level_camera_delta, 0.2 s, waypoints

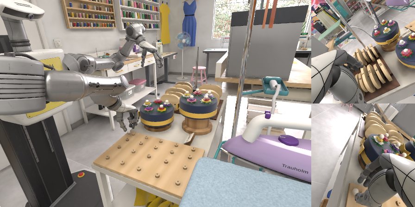R -149 401 692, 0 100 0, 69 0 72, 22, tips 15 32 134, 26 70 135, 6 70 135, -11 44 71. L -40 183 1059, 0 100 0, -93 0 37, 104, tips 9 10 133, 25 -112 135, 6 -113 135, -11 -113 131. Base. Camera 452, -2 38 92, 100 5 0

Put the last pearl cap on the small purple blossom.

R499507501t500500500i500500500m500500500r500500500 L500500500500500500500 B500500500
